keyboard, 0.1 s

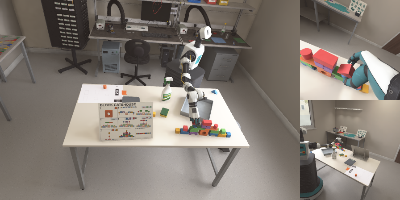R 490 1116 1116, 26 97 0, -1 0 -100, 51, tips 15 14 124, 24 79 125, 6 80 125, -10 41 61, -22 39 55. Base. Camera 1256, 6 63 77, 100 -10 0

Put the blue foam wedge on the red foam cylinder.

> little 1 0 1
